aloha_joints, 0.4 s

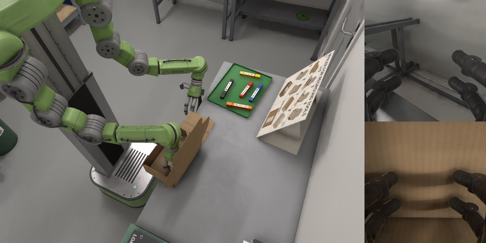R joints -18 0 34 65 139 121 71, 489 -61 818, 1 0 -100, 6 100 0, 60, tips 18 -38 147, 18 39 146, -18 37 147, -18 -39 146. L joints 34 -4 27 58 72 -122 -81, 413 269 752, 6 -57 -82, -1 82 -57, 60, tips 18 38 146, 18 -38 147, -18 -37 146, -18 38 147. Torso joints 762. Base. Camera 816 -459 1900, -31 47 -83, 90 44 -9
[0.591, -0.071, 0.475, 1.015, 1.262, -2.121, -1.409, 0.47, 0.018, 0.038, 0.146, 0.018, -0.038, 0.147, -0.018, -0.037, 0.146, -0.018, 0.038, 0.147, -0.321, -0.005, 0.588, 1.135, 2.419, 2.112, 1.232, 0.48, 0.018, -0.038, 0.147, 0.018, 0.039, 0.146, -0.018, 0.037, 0.147, -0.018, -0.039, 0.146, 0.762, 0.000, 0.000, 0.000]

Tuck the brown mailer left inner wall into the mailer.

[0.510, -0.263, 0.711, 1.192, 1.314, -2.298, -1.140, 0.47, 0.018, 0.038, 0.147, 0.018, -0.038, 0.147, -0.018, -0.038, 0.146, -0.018, 0.038, 0.147, -0.317, -0.001, 0.567, 1.124, 2.434, 2.086, 1.242, 0.48, 0.018, -0.038, 0.147, 0.018, 0.039, 0.147, -0.018, 0.037, 0.147, -0.018, -0.039, 0.147, 0.761, 0.000, 0.000, 0.000]
